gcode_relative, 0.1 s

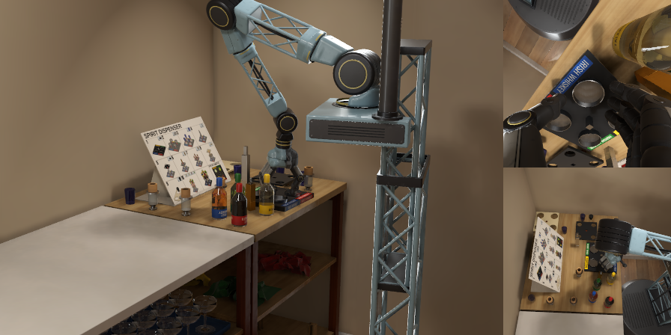R 379 -267 59, 8 -10 -99, 90 43 3, 74, tips 0 -49 176, 30 48 178, 0 48 178, -30 47 178. Base. Camera -310 2367 827, 28 -93 -24, -96 -29 1

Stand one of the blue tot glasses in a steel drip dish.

G91 G1 X-0.1 Y-4.3 Z11.0 A0.0 B0.0 C-1.0 S62.6
M100 (index) 0.0 -4.1 0.0
M100 (middle) 0.0 -3.2 0.0
